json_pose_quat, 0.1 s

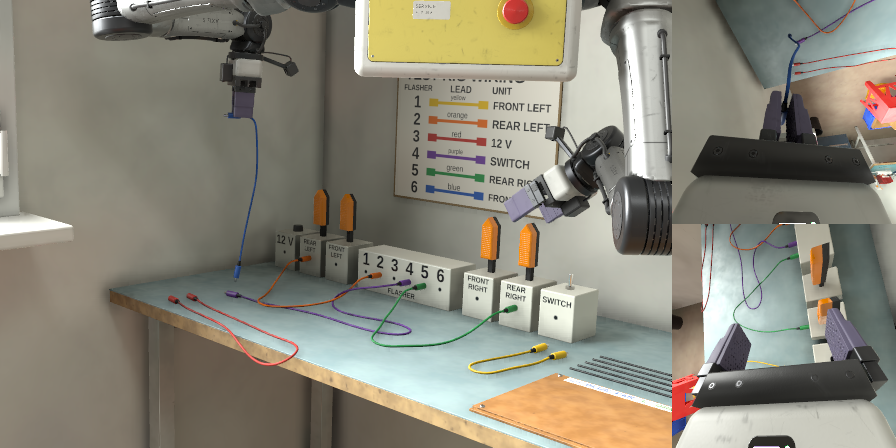R 239 -119 227, 41 68 -61, 80 -59 -12, 94. L 442 455 369, -3 5 -100, -90 -43 0, 11. Base. Camera -1334 -39 456, 97 16 -17, 17 -99 2
{"right": {"position": [0.239, -0.119, 0.227], "rotation": [0.246, -0.811, -0.381, -0.369], "gripper": 0.094}, "left": {"position": [0.442, 0.455, 0.369], "rotation": [0.015, -0.846, 0.532, 0.025], "gripper": 0.011}, "base": [0.000, 0.000, 0.000]}

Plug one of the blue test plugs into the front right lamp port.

{"left": {"rotation": [0.015, -0.847, 0.531, 0.025], "gripper": 0.000}}
